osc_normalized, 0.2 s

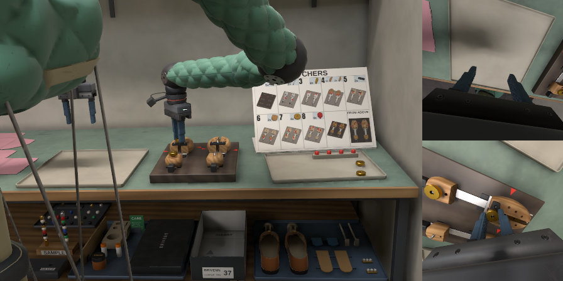R 771 47 88, 0 0 -100, 60 80 0, 25. L 626 326 173, 0 0 -100, 30 -95 0, 70. Base. Camera -509 -623 507, 88 38 -29, 38 -92 -5

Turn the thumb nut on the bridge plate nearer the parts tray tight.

[0.000, -0.002, 0.000, -0.004, 0.001, -0.686, 1.00, 0.000, 0.000, 0.000, 0.000, 0.000, 0.000, -0.27, 0.000, 0.000, 0.000]
